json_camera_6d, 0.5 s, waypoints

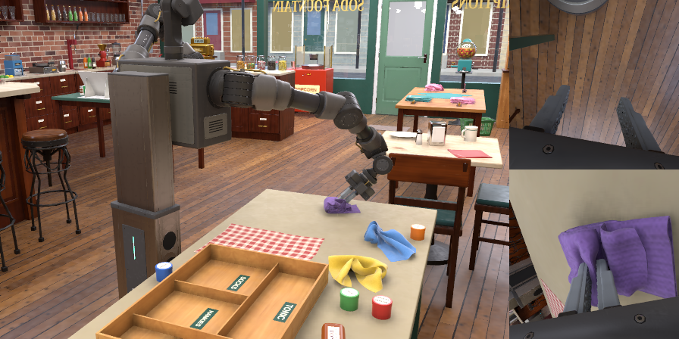R 325 123 1905, -71 67 22, 70 70 15, 9. L -254 -175 2188, 0 96 26, -86 -14 50, 59. Base. Camera 657, 0 -96 -26
{"right": {"position": [0.325, 0.123, 1.905], "rotation": [0.053, -0.263, 0.963, 0.701, 0.697, 0.151], "gripper": 0.009}, "left": {"position": [-0.254, -0.175, 2.188], "rotation": [-0.518, 0.225, -0.825, -0.855, -0.138, 0.500], "gripper": 0.059}, "base": [0.000, 0.000, 0.000]}

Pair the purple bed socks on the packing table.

{"right": {"position": [0.320, 0.115, 1.903], "rotation": [0.053, -0.264, 0.963, 0.700, 0.697, 0.152], "gripper": 0.026}, "left": {"position": [-0.254, -0.175, 2.188], "rotation": [-0.519, 0.225, -0.825, -0.855, -0.138, 0.500], "gripper": 0.059}, "base": [0.000, 0.000, 0.000]}
